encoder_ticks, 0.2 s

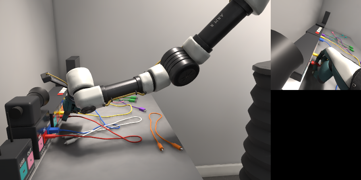R joints 20 33 55 -16 -75 120, 410 -663 816, 26 -25 -93, -52 -85 9, 0, tips 18 35 106, 19 56 108, 7 45 62, -10 43 56, -22 42 50. Torso joints 384. Base. Camera 652 95 1132, -58 -77 -26, -80 60 0
2277,2426,2669,1870,1199,3413,0,18,35,106,19,56,108,7,45,62,-10,43,56,-22,42,50,384,0,0,2048

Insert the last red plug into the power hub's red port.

2292,2423,2647,1862,1209,3411,0,20,51,97,22,41,99,7,45,63,-11,44,55,-22,42,51,384,0,0,2048
